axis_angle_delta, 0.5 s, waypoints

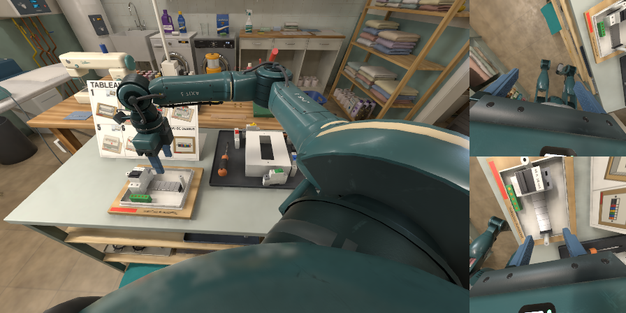R 481 -153 140, 1 1 -100, 67 -74 0, 58. L 341 161 326, 0 0 -100, 0 -100 0, 110. Base. Head -45 44. Camera 87 -58 496, 51 -51 -70, -71 -71 0

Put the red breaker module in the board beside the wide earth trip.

right position: -6.7 -13.6 -0.1; rotation: -0.12 0.21 0.97 2.5
left position: 0.0 0.0 0.0
base: 0.0 0.0 0.0
